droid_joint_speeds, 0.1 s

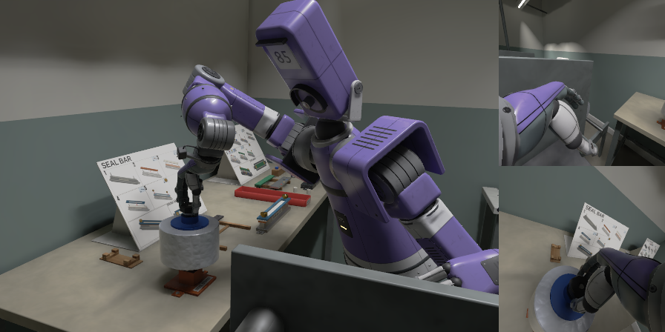R joints 153 24 -114 120 104 -105 165, 412 -127 212, 1 0 -100, 18 -98 1, 44, tips 14 16 125, 24 75 125, 7 76 125, -10 42 56. L joints -4 21 94 129 112 -96 8, 199 403 213, 37 -59 -72, -93 -28 -24, 81, tips 15 1 124, 24 -95 126, 6 -95 125, -10 -40 66. Torso joints 385. Base. Camera 646 804 533, -38 -90 -22, -92 38 2

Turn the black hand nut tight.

[0.04, 0.48, 0.14, 0.75, -0.98, 0.34, -1.41, 0.50, -0.003, -0.017, 0.000, 0.001, 0.015, -0.001, 0.001, 0.018, 0.001, 0.000, 0.000, 0.000, 0.00, 0.00, 0.00, 0.01, 0.00, 0.00, 0.00, 0.16, 0.000, 0.000, 0.000, 0.000, 0.000, 0.000, 0.000, 0.000, 0.000, 0.000, 0.000, 0.000, 0.001, 0.000, 0.000, 0.00]
